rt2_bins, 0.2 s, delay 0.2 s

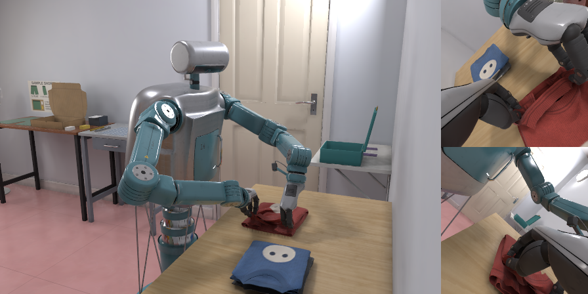R 369 -114 43, 5 41 -91, 9 90 42, 0, tips 17 43 123, 22 59 125, 4 57 125. L 507 -121 39, -1 27 -96, -4 96 27, 0, tips 13 -45 122, 21 -55 125, 3 -55 124. Base. Camera 789 -1272 580, -41 88 -24, 91 42 0

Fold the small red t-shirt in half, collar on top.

0 127 127 127 129 129 128 255 128 128 128 128 128 128 128 128 128 129 127 129 128 128 128 255 128 128 128 128 128 128 128 128 128 128 128 128
